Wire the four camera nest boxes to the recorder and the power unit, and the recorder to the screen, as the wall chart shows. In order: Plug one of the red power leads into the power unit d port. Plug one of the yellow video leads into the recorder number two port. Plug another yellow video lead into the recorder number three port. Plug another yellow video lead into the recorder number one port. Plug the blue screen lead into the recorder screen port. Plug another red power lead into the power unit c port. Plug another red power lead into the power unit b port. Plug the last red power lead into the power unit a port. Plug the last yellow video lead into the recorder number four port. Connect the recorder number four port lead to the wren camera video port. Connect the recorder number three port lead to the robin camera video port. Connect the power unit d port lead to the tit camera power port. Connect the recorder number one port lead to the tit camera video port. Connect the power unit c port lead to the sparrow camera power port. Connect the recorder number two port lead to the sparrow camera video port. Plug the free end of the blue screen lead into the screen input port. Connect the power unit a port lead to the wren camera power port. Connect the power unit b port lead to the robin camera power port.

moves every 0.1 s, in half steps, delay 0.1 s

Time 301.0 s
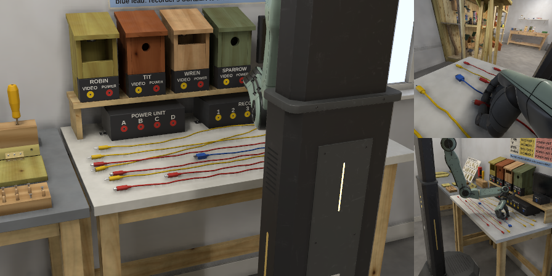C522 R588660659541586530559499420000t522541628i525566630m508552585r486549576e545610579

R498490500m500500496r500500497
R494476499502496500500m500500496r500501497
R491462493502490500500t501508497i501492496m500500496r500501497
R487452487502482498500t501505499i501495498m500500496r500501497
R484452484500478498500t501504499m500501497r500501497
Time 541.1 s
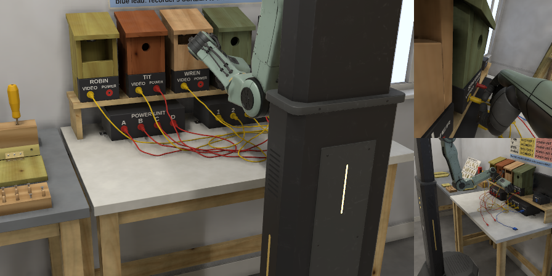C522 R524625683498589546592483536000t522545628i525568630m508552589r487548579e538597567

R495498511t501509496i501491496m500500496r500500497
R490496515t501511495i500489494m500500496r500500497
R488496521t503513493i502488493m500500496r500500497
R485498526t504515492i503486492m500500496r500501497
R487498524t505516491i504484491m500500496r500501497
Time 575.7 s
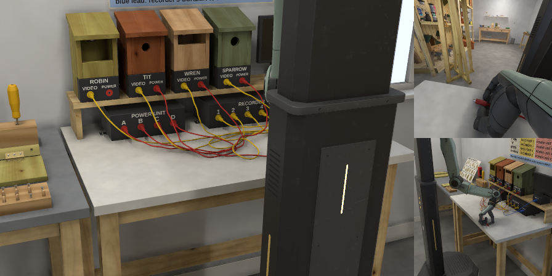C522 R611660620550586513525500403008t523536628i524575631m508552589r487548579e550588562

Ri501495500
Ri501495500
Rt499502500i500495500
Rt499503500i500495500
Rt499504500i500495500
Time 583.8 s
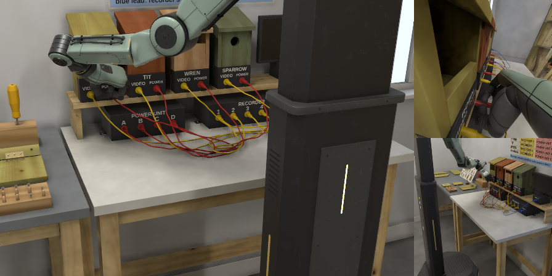C522 R429624649494588547595491528000t522541629i525565631m508554576r487551567e482560576

hold
Rt502513494i502488493r500500501
R498498504t503519491i504483489m500500501
R499496506t503520490i503482488
R497496510t503521489i502480486
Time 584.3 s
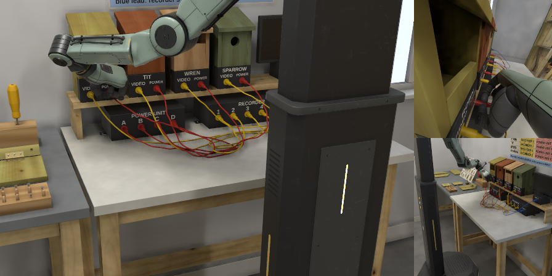C522 R429624649494588547595491528000t522542629i526566631m508554576r487552568e482560577

R496498515m500500499
R494498517i504480486
R492498519
R492498519
R492498519
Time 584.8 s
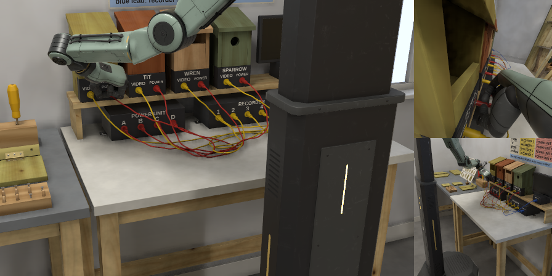C522 R428624651494588547595491529000t520542628i525566631m508554575r487552568e480558578

hold
hold
R497498510
R499498508
hold
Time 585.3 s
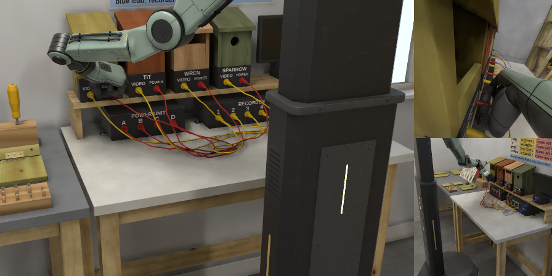C522 R428624651494588547595491529000t520542628i525566631m508554575r487552568e480558578

Rt507520490r500500499
R499500508
hold
hold
R501498506t503510496i502489494
R502498502t499500500i500499500
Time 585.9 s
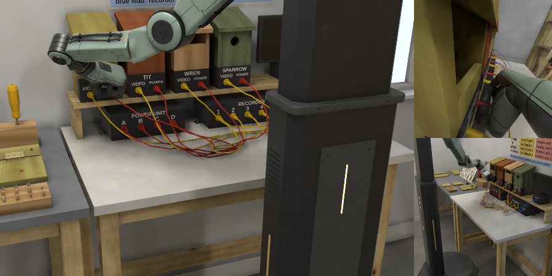C522 R428624651494588547595491529000t520542628i525566631m508554575r487551567e480558578

Rt500499500i500501500
hold
R502494498t501499500i500502500
R505484489500498500500t501501500i500500499
R511474475502496502500t500498500i499503500
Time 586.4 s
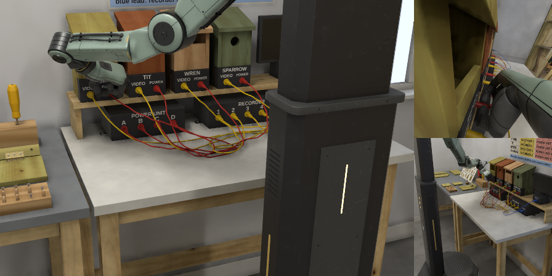C522 R429622650494588547595491529001t520540629i525567631m508554575r487551567e482560577

R518464462502496504500t501494500i499509500m500499506r500498505
R523462451502494504500t502491500i499512500m500499507r500497507
R524464445504492504500t502490500i499512499m500500507r500498509
R526472441507490505500t501489500i499510499m500500507r500499507
R527480435509486507500t499489503i498510499m500500506r500500505
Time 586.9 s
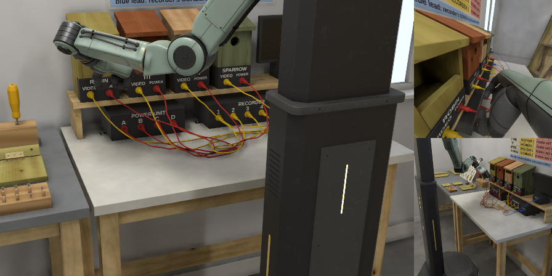C522 R434612637486586549593495536020t522528629i523582630m508553584r487549577e496574566

R528484430509482509500t498489509i498510504m500499505r500500503
R532482426509480509500t496490514i497511510
R532484430509482509500t497495509i498507509
R524490445507486509500t498499502
R514496464505490507500t500501498
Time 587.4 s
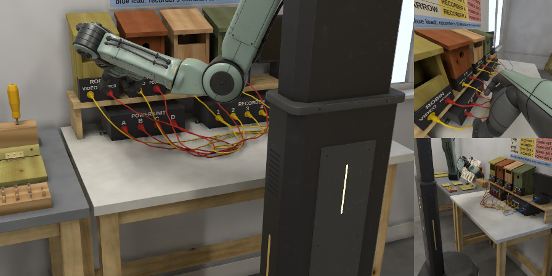C522 R441607618470580552586499551039t518516641i520596640m508552589r487549579e516584555

Rt500501498
R500500498t502500498
R500500500
hold
hold
hold
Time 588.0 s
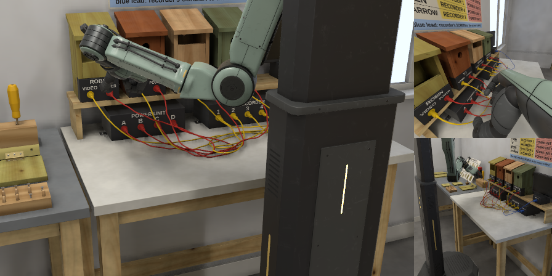C522 R442607616468579552585500552038t520517638i520596640m508552589r487549579e518585554

hold
hold
hold
hold
hold
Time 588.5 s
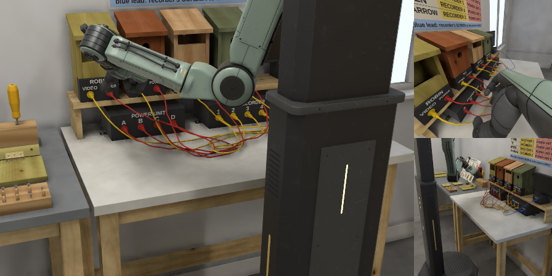C522 R442607616468579552585500552038t520517638i520596640m508552589r487549579e518585554

hold
hold
hold
hold
hold
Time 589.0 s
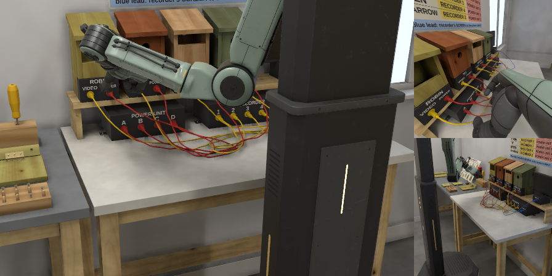C522 R442607616468579552585500552038t520517638i520596640m508552589r487549579e518585554

done
